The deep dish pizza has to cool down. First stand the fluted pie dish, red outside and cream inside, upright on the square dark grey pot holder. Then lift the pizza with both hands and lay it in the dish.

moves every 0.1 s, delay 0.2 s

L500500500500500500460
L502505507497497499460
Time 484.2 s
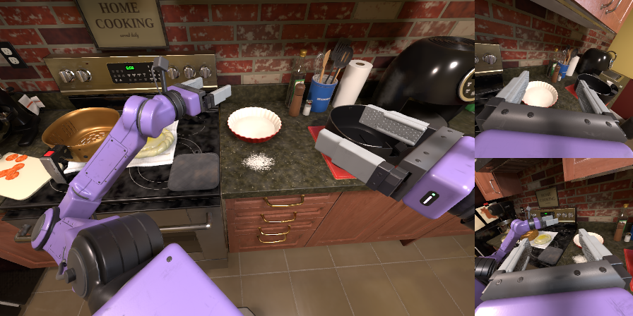C546 R540539308443507582582501557094e619545194 L487561382559507580580494441094e400609300

L505513519491493497460
L508520530486489495485
L509524535484487494500
L509525534484486494500
L509526531484486494500
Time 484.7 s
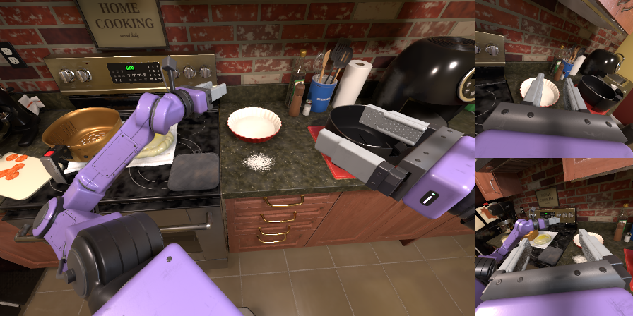C546 R540539308443507582582501557094e619545194 L489567391551515584586482451040e401604307

L509526527483487493500
L510527525483487493500
L510528522483487494500
L510529520484487494500
L509529517484487494500
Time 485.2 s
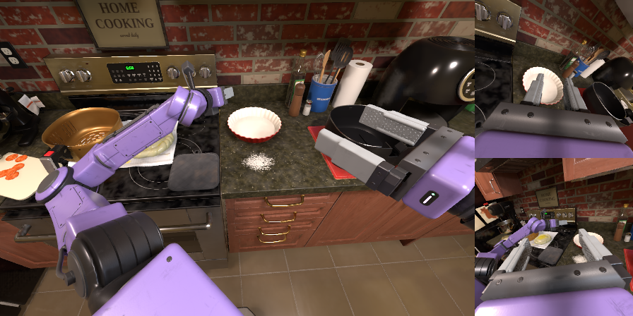C546 R540539308443507582582501557094e619545194 L494580404535535587590463478040e404591320

L509530514483487494500
L508529510483486494500
L507529507483486494500
L506530505484486494500
L506530503484487494500
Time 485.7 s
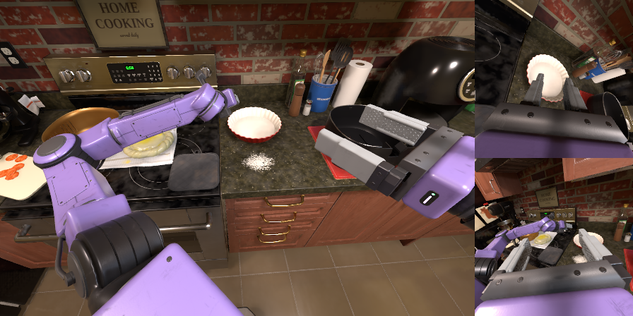C546 R540539308443507582582501557094e619545194 L497593409522553582588452508040e409574329

L505530502484487494500e517477512
L505530500483488494500
L505530499483488494500
L505529499483487494500
L504528501483487494500
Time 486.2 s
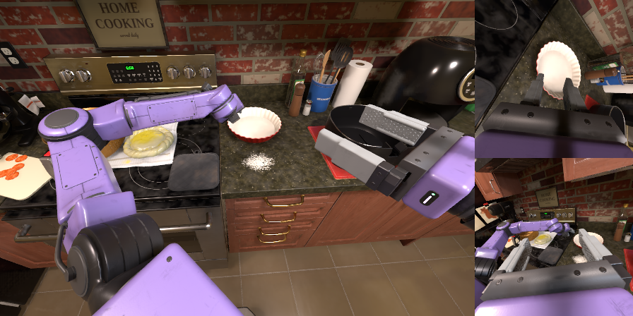C546 R540539308443507582582501557094e619545194 L499605410513569571580450534040e417563334

L505528503483487494500
L506528505484487494500
L508528508484487493500
L508528510484487493500
L509527511484488493500
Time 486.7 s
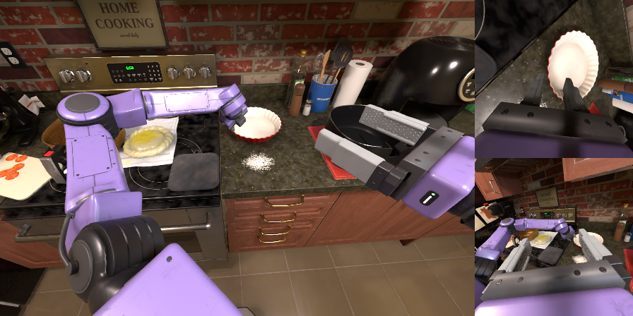C546 R540539308443507582582501557094e619545194 L502618411507584554566455561040e427558339

L507521509487490495500
L505511505
hold
hold
hold
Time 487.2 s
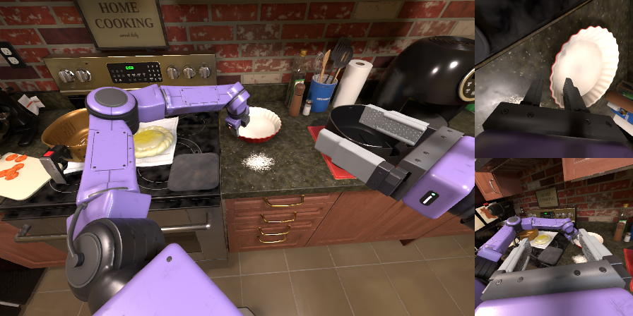C546 R540539308443507582582501557094e619545194 L505626415507591540554463575040e435558343

L500502500
L501514503
L502526505
L503533508
L503532510
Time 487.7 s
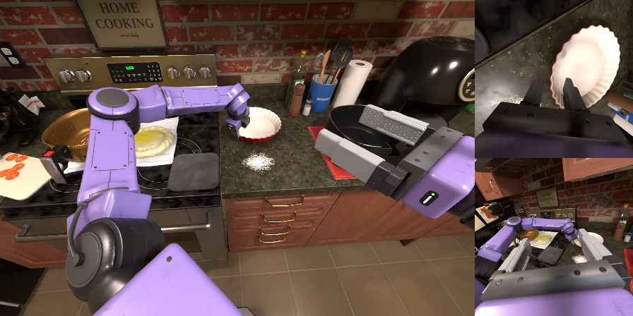C546 R540539308443507582582501557094e619545194 L505631416507591540554463575040e436559343

L503530511
L502527511
L501519508
hold
hold
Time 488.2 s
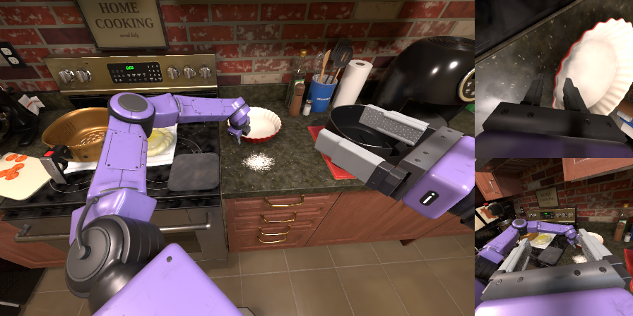C546 R540539308443507582582501557094e619545194 L506642420507591540554463575040e442563346

L500501501500500500460
hold
hold
L500502499
hold
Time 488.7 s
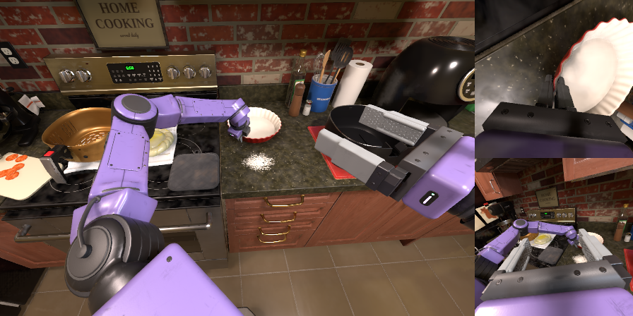C546 R540539308443507582582501557094e619545194 L506642421508591541553461576010e442564346

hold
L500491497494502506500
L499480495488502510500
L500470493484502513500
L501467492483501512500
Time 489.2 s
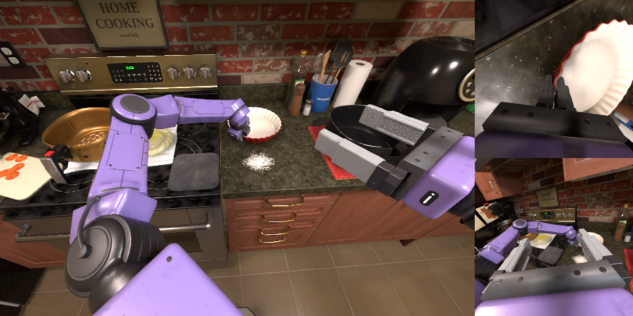C546 R540539308443507582582501557094e619545194 L506640420506592538554465577010e444562346

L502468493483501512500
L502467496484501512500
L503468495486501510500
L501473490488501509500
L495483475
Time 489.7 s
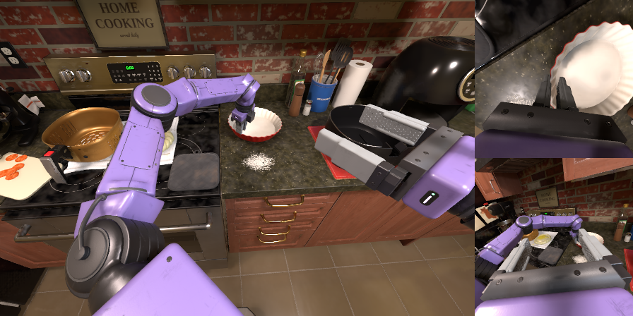C546 R540539308443507582582501557094e619545194 L506626418490598515558493581000e459557347

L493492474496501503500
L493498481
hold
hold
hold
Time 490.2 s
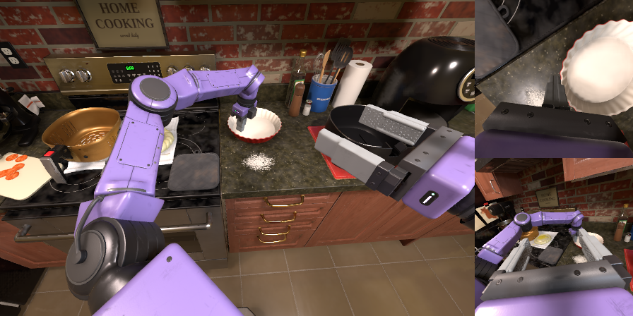C546 R540539308443507582582500557094e620545195 L505622411485598509559502580000e457553346

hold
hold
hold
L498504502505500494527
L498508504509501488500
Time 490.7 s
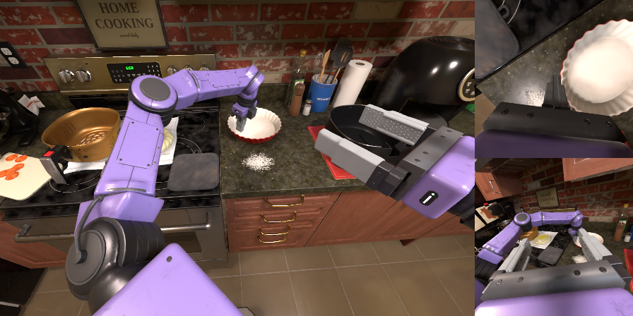C546 R540539308443507582582501557094e619545195 L505622411485598509559502581000e457553346

L497511504513501483500
L497510504513502482500
L497510503513502482500
L498510504513502482500
L498511504513501482500
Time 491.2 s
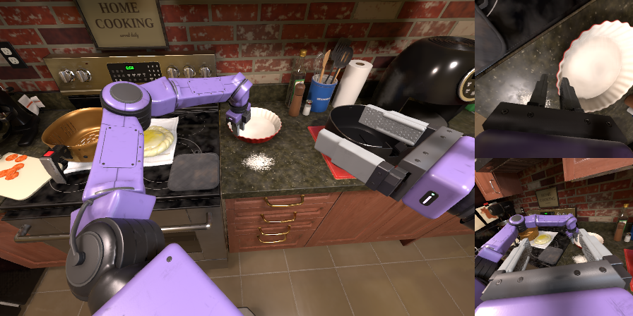C546 R540539308443507582582501557094e619545194 L504626413507597525558476578027e439557344

L499511505513501482500
L500513506510501486500
L503517508507501491500
L506521510
L509524511501500498500
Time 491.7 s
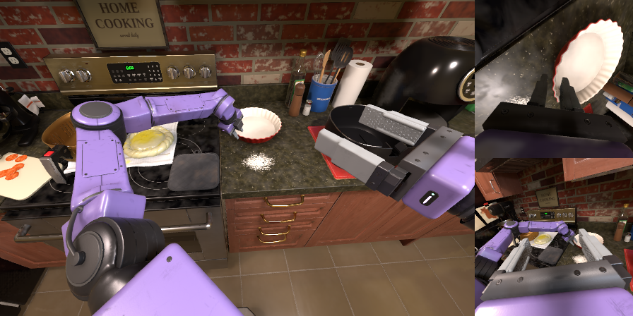C546 R540539308443507582582500557094e620545194 L504632416529587541551450570027e426565340

L509525512
L508524511
L505517508
hold
hold
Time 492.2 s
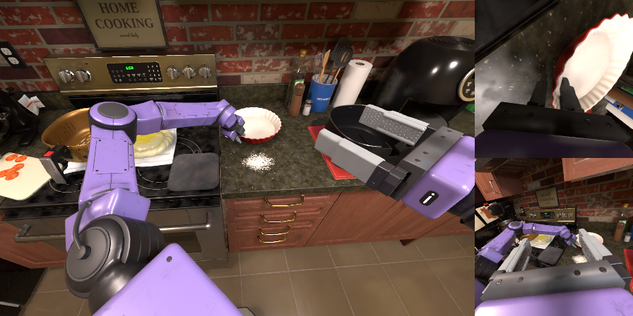C546 R540539308443507582582501557094e619545194 L507642420530586541550450570027e432567343

L500499500501500500473
hold
hold
hold
hold
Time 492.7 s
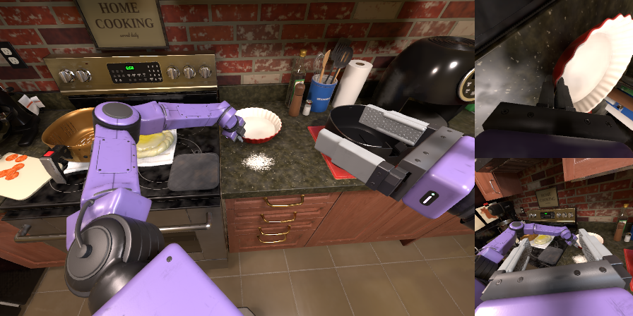C546 R540539308443507582582501557094e619545194 L507642420530586541549449570009e433567343

hold
L500496499498501503500
L500491500496501504500
L501485501494501506500
L502481502494501505500
L503479502494500505500
L504480502494500505500
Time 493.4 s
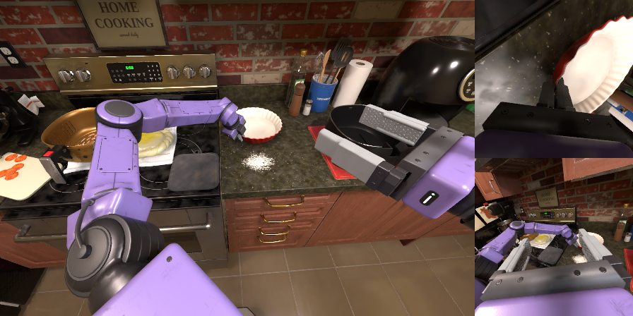C546 R540539308443507582582501557094e619545194 L507640420526590536552456573008e436565344

L504480502494500505500
L504482502495501504500
L503486502497501502500
hold
hold
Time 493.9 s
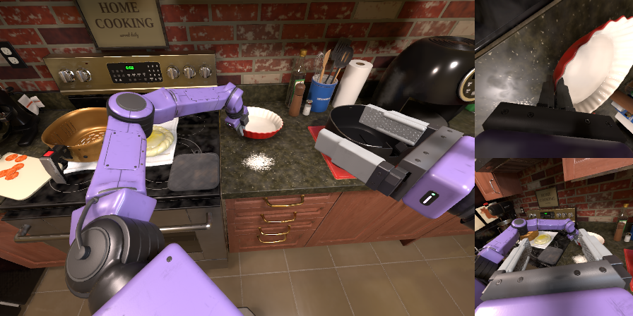C546 R540539308443507582582501557094e619545194 L507633421519595526555468577008e443561345

hold
hold
L497496491500501500500
L493495482499502501500
L490493468
L489492459498500501500
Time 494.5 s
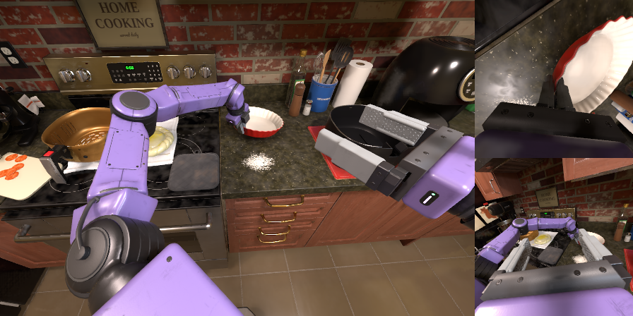C546 R540539308443507582582501557094e619545194 L507632419518595525556469577008e441561344

L489490453498499501500
L489489453497500501500
L489490454497501501500
L490492454497501501500
L490493454497500502500
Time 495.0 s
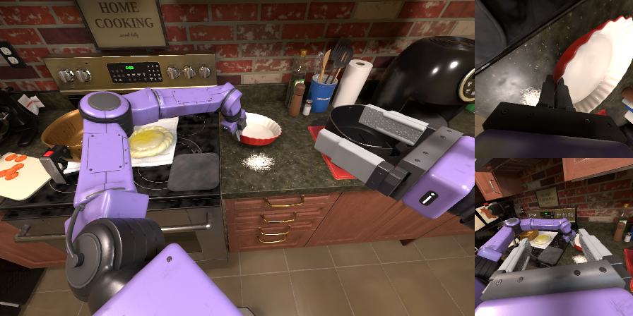C546 R540539308443507582582501557094e619545194 L503629403515596522556473578008e427560339

L489492454497501502500
L489492454497501502500
L488492454497501501500
L487493456497502501500
L483492458497504501500
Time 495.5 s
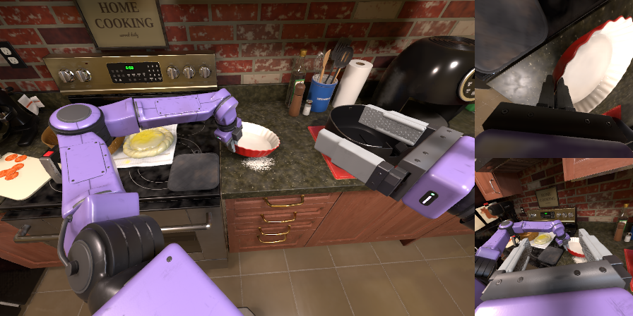C546 R540539308443507582582501557094e619545194 L498626384512597518557478579008e416566333

L479492462497507502500
L476492464497509502500
L471493468497511502500
L468494471497513502500
L464495476498514501500
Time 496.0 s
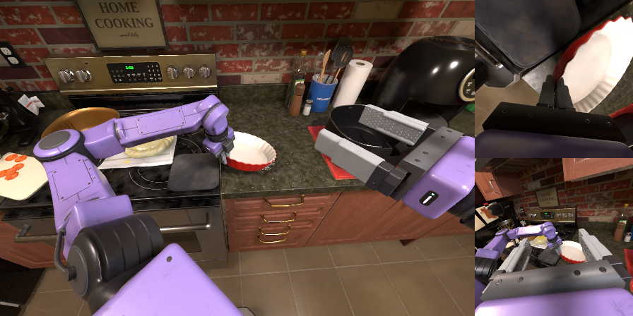C546 R540539308443507582582501557094e619545194 L489624367511598513563483575008e406580325

L463497481499516501500
L463498488500516500500
L465498494500517500500
L467498500500516500500
L469498504501517500500
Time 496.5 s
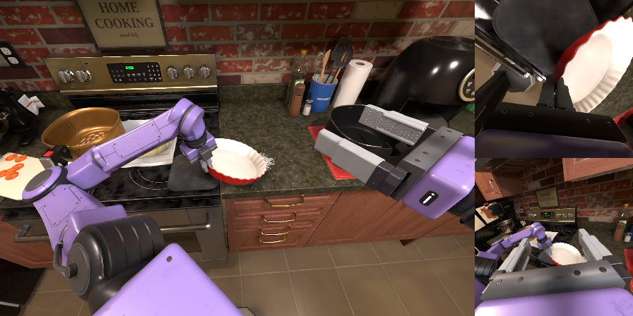C546 R540539308443507582582501557094e619545194 L474623358512599509579485559008e398593310

L470498507501516500500
L472498509501516500500
L473498511501516500500
L475498513501516500500
L476498515501516500500
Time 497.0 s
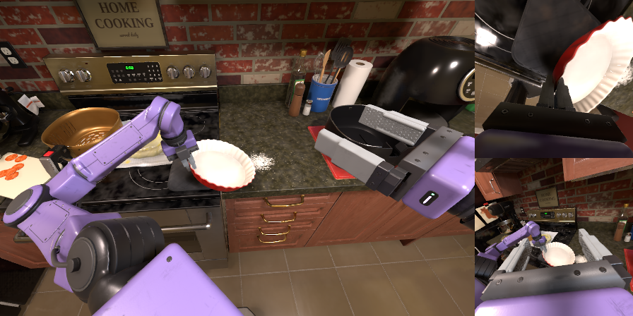C546 R540539308443507582582501557094e619545194 L461623361514599505592485537008e395594303

L478497517501516500500
L478497516501515500500
L478498514501513500500
L477498506501508499500
L477500499501503498500
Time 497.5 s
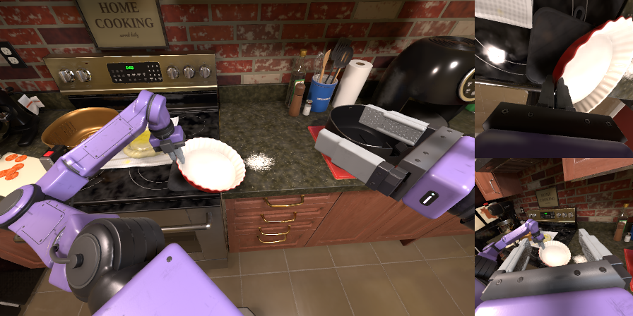C546 R540539308443507582582501557094e619545194 L450623368514599501598486510008e394591303

L480504495501500495500
L486510496501500491500
L490514498501500488500
L492516499501500487500
L493516499501500487500
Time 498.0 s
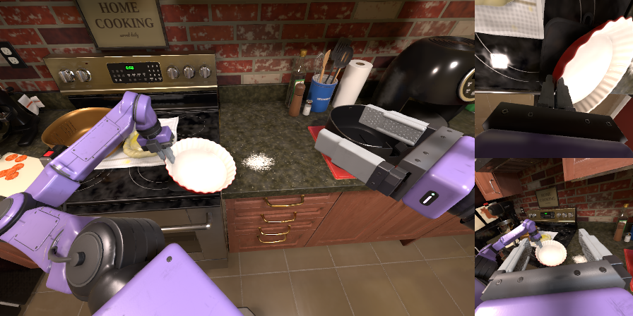C546 R540539308443507582582501557094e619545194 L442626368521598501598479507008e392595295

L494517499502500487500
L494517498501500487500
L495517499501500487500
L496517499501500487500
L497516499500500488500
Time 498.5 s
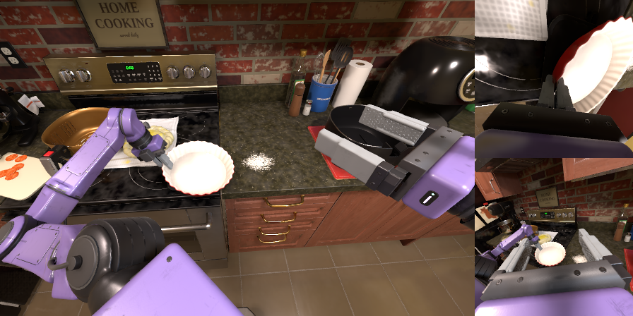C546 R540539308443507582582501557094e619545194 L439634368539592503592461506008e394604288

L498511499500499491500
hold
L500500499
hold
hold
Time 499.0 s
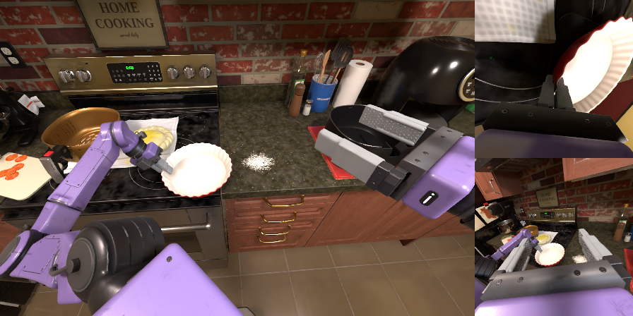C546 R540539308443507582582501557094e619545194 L438639368550586504586450506008e395608285

L499498500500500500500
hold
hold
hold
L499498500500500500500
hold
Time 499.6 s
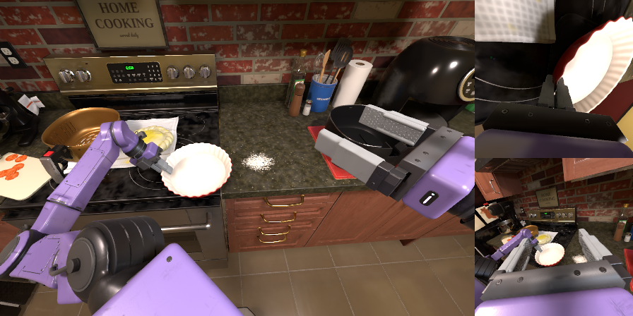C546 R540539308443507582582501557094e619545194 L438639368549587504587451506008e395608285

hold
hold
L500498499500500499520
L500500499
hold
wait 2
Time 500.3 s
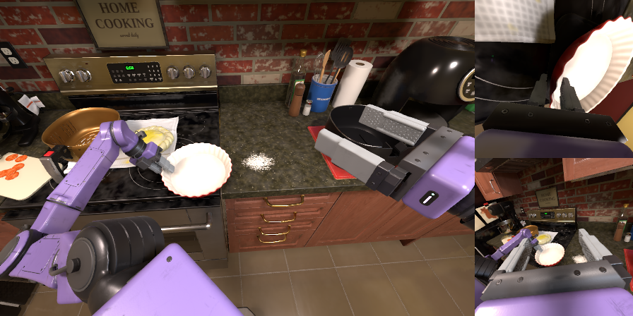C546 R540539308443507582582501557094e619545194 L438639368550587504586450506028e395608285

hold
hold
L496490499499500499500
L489475499499500499539
L484466503500499502500
L483468510502497506500
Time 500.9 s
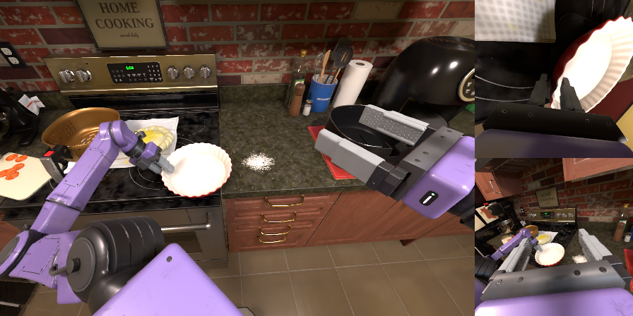C546 R540539308443507582582501557094e619545194 L437636368551586504586449506033e395607285

L487479520503496511500
L492488530504494515500
L495495537505493519500
L496498540506492520500
L496499540506493520500
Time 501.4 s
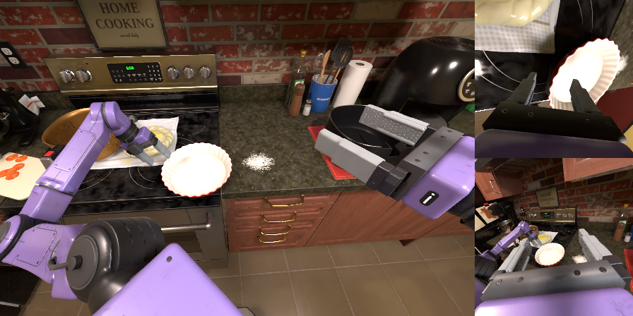C546 R540539308443507582582501557094e619545194 L431627379532594511594467511067e393599293

L496498539506493520500
L496497539506493521500
L496496539507492521500
L496496539507492521500
L496496539507492520500
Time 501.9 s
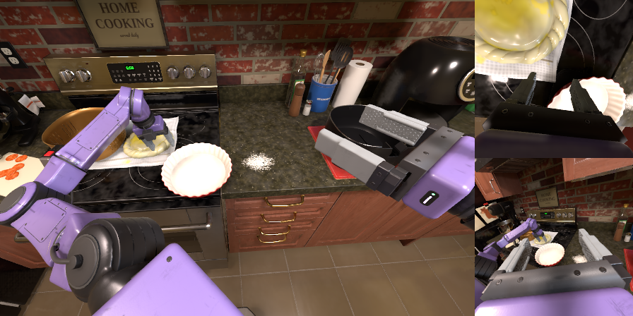C546 R540539308443507582582501557094e619545194 L430626394504598521598492518067e396590307

L495496539506492520500
L496495539506492520500
L496495539506493521500
L496495538507493521500
L497496530506495517500
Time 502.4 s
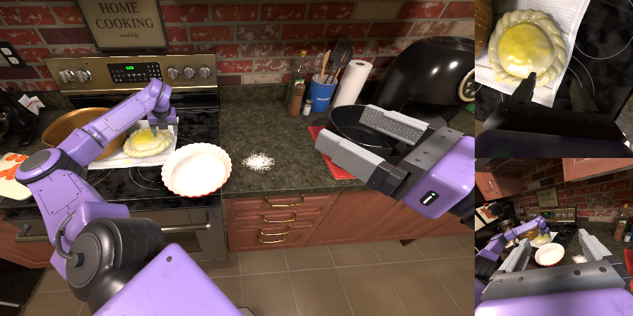C546 R540539308443507582582501557094e619545194 L428624411472592527593519530067e404579322

L498497517
hold
hold
hold
L499502500
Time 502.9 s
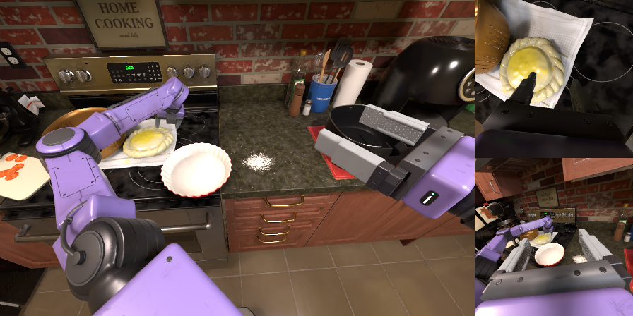C546 R540539308443507582582501557094e619545194 L427623419458585530588531536067e410574329

L497512502
L494523503
L492531503500499500500
L491533504500499500495
L491532504
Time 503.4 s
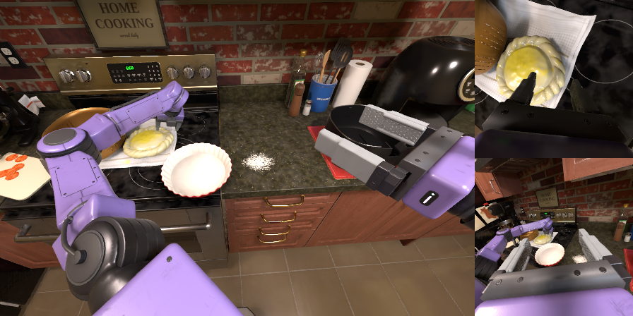C546 R540539308443507582582501557094e619545194 L425631420458585530588531536067e410574329

L491529503499500501495
L494520502498501505500
L495511500497501509495
L496506499496500511500
L494505499495500511495
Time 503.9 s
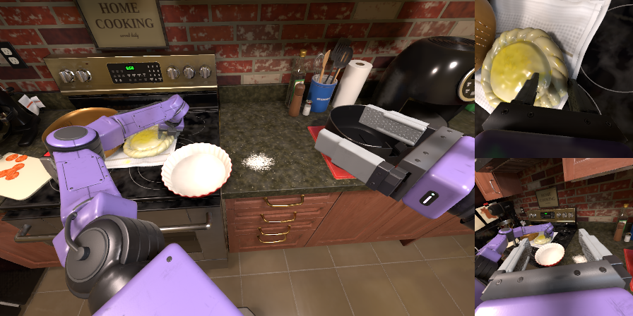C546 R540539308443507582582501557094e619545195 L422640421453584528586536535053e413574333

hold
L495504499498500504495
hold
L497504499500500500495
hold
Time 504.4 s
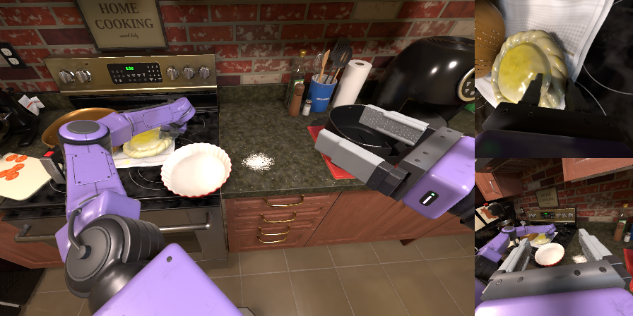C546 R540539308443507582582501557094e619545195 L421640421445579525582546534044e416573335

L497504500499500500495
hold
L497503500499499500495
hold
L497503500500500500495
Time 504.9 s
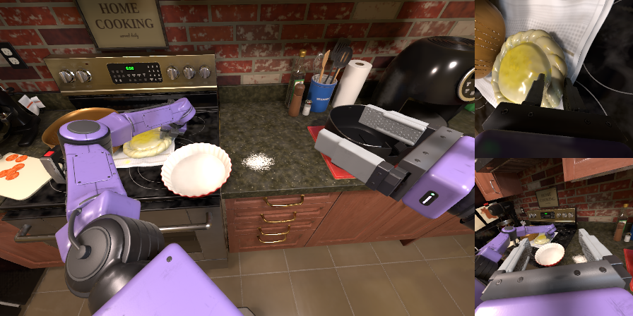C546 R540539308443507582582501557094e619545195 L421640421445580525582546533033e416573335

L497503500500500500500
L497503499500500500495
hold
L497503500500500500495
hold
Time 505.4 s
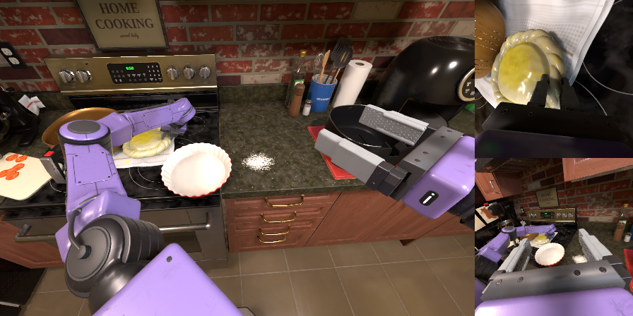C546 R540539308443507582582501557094e619545195 L421640421445579525582546533024e416573335

L497503500499500500495
hold
L498503499499499500495
hold
L498503500500499500495
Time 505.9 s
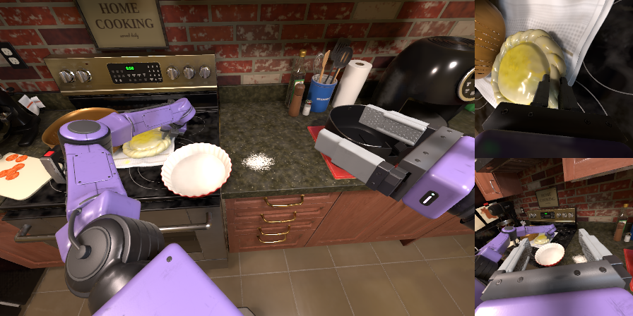C546 R540539308443507582582501557094e619545195 L421640421445579525582547533019e416573335

hold
L497503500500500499500
hold
L498502499500500499495
hold
hold
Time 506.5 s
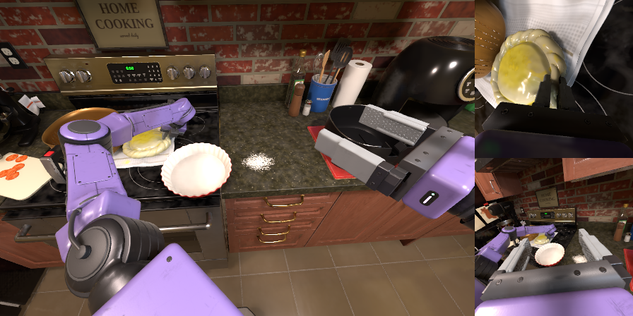C546 R540539308443507582582501557094e619545195 L421640421445580525582546534015e416573335

L497503500
L500496502499499500495
L503485506499496501500
L508474510499495501500
L513467513500494501500
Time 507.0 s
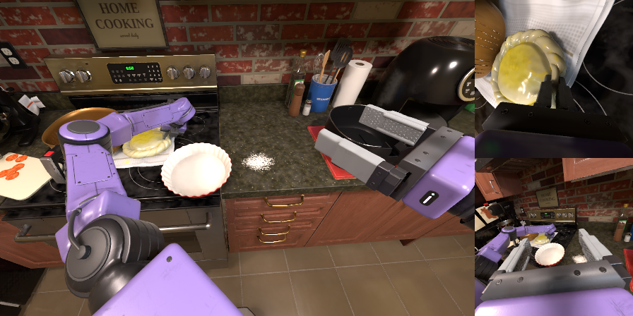C546 R540539308443507582582501557094e619545195 L422639421445580524582546535014e417572335

L518464513500495500496
L521462513500496500500
L524465513500497500505
R501500499 L528469515
L531473515501500501505
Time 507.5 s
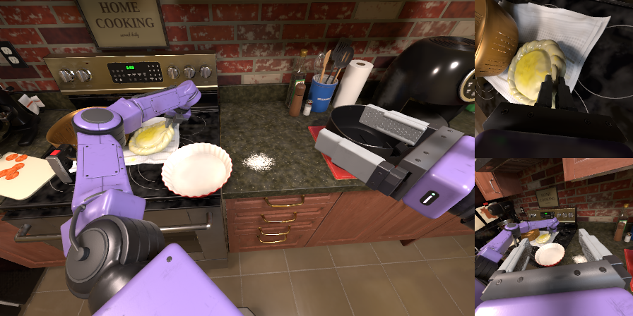C546 R540539308443507582582501557094e619545194 L428625427443580519579547540012e427567340

L533475515
L528479512
L518486506500501501505
R501500498
L502497499
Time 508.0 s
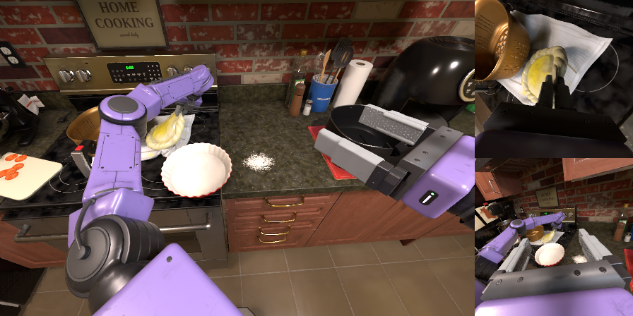C546 R540539308443507582582501557094e619545194 L440616433443580520579547540010e439563345

hold
hold
L501497499500500500505
hold
hold
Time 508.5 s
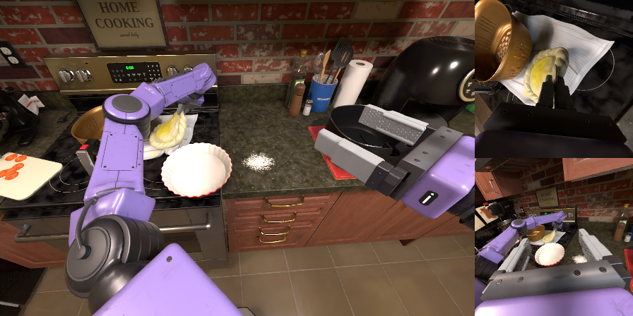C546 R540539308443507582582501557094e619545194 L440616433443580520579547540009e439563345

hold
hold
hold
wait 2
L509507502502503501500
L517517506503507501505
